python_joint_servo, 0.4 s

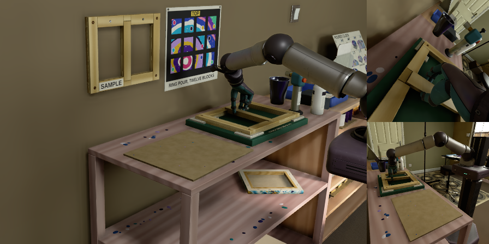R joints -1 71 -42 48 8 62 79, 687 -262 51, 1 8 -100, -10 -99 -8, 30, tips 15 23 124, 24 68 125, 6 68 125, -10 41 56, -22 42 51. Torso joints 773. Base. Camera -258 1336 584, 58 -75 -31, -78 -62 3
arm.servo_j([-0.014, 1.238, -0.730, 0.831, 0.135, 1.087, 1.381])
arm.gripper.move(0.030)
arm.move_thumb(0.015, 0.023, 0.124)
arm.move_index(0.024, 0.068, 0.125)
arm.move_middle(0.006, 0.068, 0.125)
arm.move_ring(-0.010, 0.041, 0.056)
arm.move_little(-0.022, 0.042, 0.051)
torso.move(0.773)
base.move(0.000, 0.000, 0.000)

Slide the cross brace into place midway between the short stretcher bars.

arm.servo_j([-0.065, 1.262, -0.773, 0.859, 0.099, 1.053, 1.434])
arm.gripper.move(0.015)
arm.move_thumb(0.017, 0.047, 0.117)
arm.move_index(0.022, 0.057, 0.122)
arm.move_middle(0.005, 0.058, 0.121)
arm.move_ring(-0.011, 0.043, 0.055)
arm.move_little(-0.021, 0.042, 0.051)
